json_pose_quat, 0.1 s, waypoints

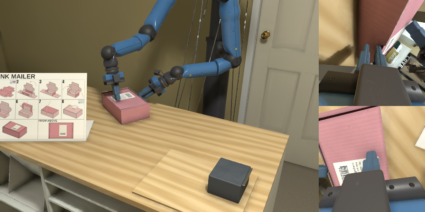R 623 92 96, 1 35 -94, 100 -2 0, 0. L 477 77 65, 77 -34 -54, 57 -1 82, 14. Base. Camera 1207 1395 737, -48 -76 -44, -84 54 0
{"right": {"position": [0.623, 0.092, 0.096], "rotation": [0.124, -0.704, -0.688, -0.124], "gripper": 0.000}, "left": {"position": [0.477, 0.077, 0.065], "rotation": [0.430, 0.676, 0.558, 0.215], "gripper": 0.014}, "base": [0.000, 0.000, 0.000]}

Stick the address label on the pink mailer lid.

{"right": {"position": [0.622, 0.091, 0.097], "rotation": [0.125, -0.704, -0.688, -0.126]}, "left": {"position": [0.477, 0.076, 0.064], "rotation": [0.428, 0.676, 0.560, 0.216]}}
